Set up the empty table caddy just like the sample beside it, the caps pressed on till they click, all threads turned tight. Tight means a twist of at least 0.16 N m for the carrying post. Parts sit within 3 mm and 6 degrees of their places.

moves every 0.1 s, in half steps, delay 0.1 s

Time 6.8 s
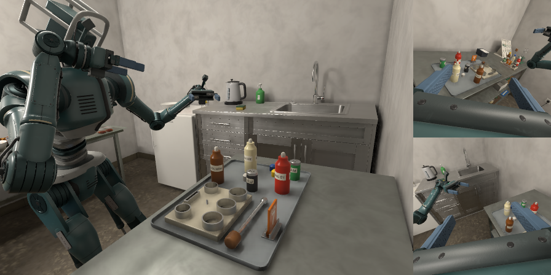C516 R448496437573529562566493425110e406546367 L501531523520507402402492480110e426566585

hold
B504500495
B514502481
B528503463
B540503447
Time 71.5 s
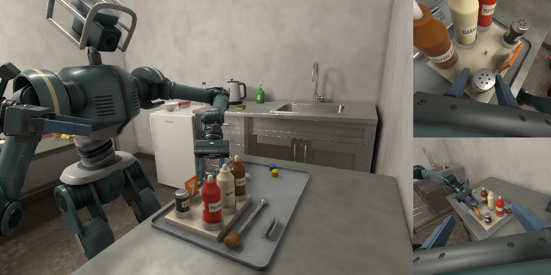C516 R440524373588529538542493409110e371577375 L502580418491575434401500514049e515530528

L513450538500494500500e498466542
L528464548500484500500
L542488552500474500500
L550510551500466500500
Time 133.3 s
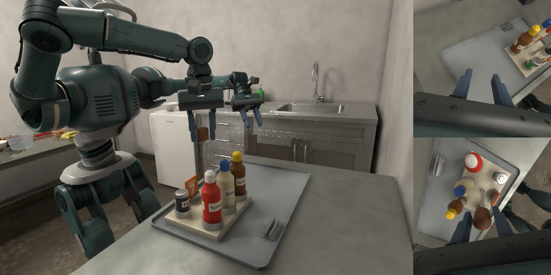C516 R498542400500600500405500468040e429475374 L544551462517574435403500475038e501516565

R500502500500390498500
R500500502500390498500e502516488
R500500500498390500500
R500500500498390500500
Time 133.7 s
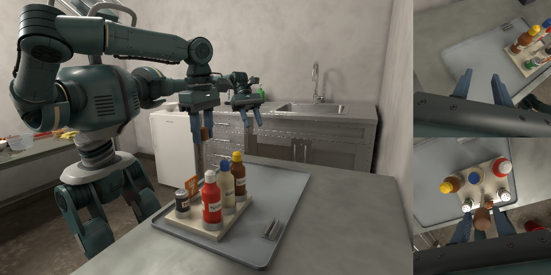C516 R498542400501600500456500410040e429479371 L544551462517574435403500475038e501516565

R500500500500390500500
R500500500500390500500
R500500500500390498500
R500502500500390498500
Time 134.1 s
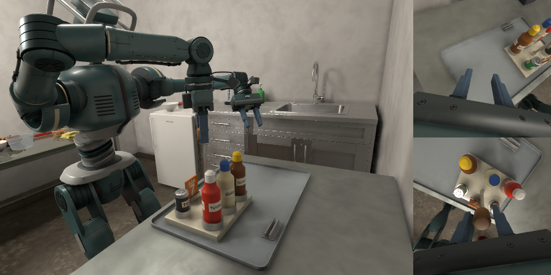C516 R498542400501600500525500403040e429483369 L544551462517574435403500475038e501516565

R500500500498390500500e501514494
R500500500498390500500
R500500500498390500500
R500502500500390500500
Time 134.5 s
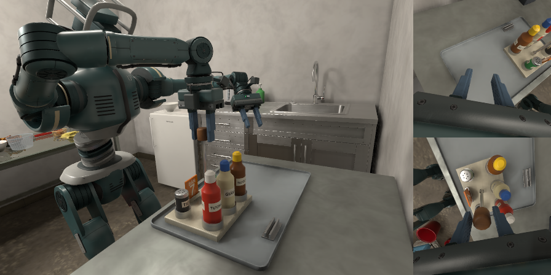C516 R498542400501600500586499450040e430487367 L544551462517574435403500474038e501516565

R500500500500390500500e501510496
R500500500500390500500
R500500500498390500500
R500500500498390500500
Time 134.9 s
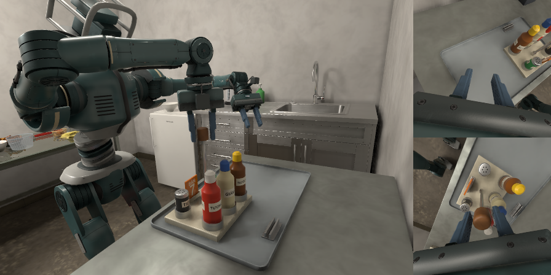C516 R498542400501600500593499536040e431490366 L544551462517574435403500475038e501516565

R500500500500390500500
R500500500500390500500
R500500500500392500500
R500500500500406500500e502504500
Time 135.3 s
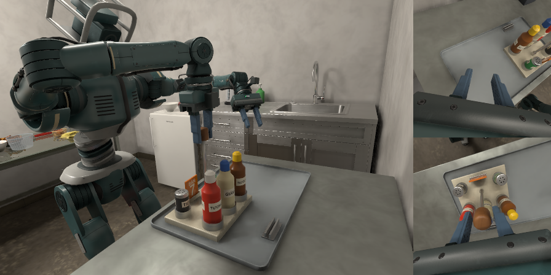C516 R498542400501600500548500588040e431493365 L544551462517574435403500475038e501516565

R500500500500424500500
R500500500500456500500
R500500500500484500500
hold
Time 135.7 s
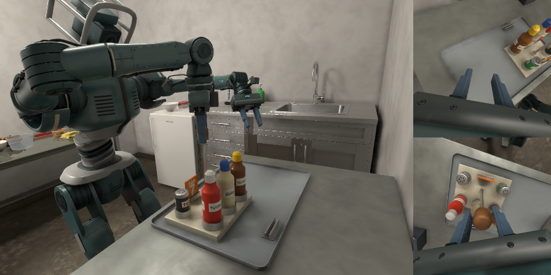C516 R498542400500600500505500600040e431494365 L544551462517574435403500475038e501516565

hold
R500500500500500500484
hold
hold
hold
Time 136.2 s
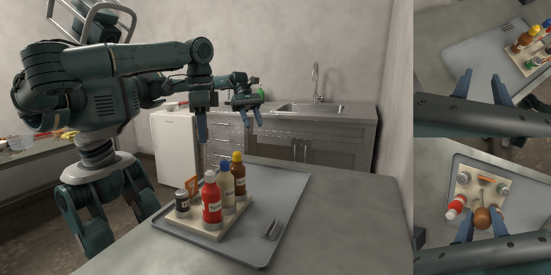C516 R498542400500600500505500600030e431494365 L544551462517574435403500475038e501516565

hold
hold
R500500500500516500493
R500500500500544500500
R500500500500572500504
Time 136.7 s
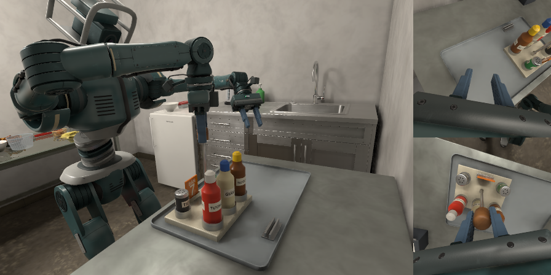C516 R498542400501600500519500598029e431494365 L544551462517574435403500475038e501516565

R500500500500594500500
R500500500500606500500
R500500500500610500500e497484504
R500500500500610500500
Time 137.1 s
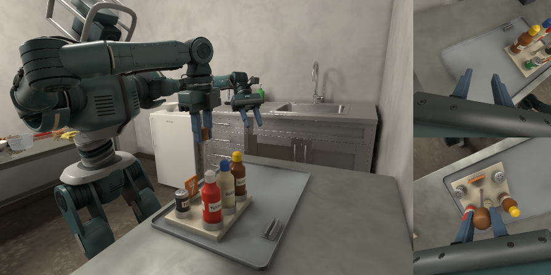C516 R498542400501600500579499561029e431492366 L544551462517574435403500475038e501516565

R500500500502610500500
R500500500502610500500
R500500500502612500500e497482506
R500500500500610500500
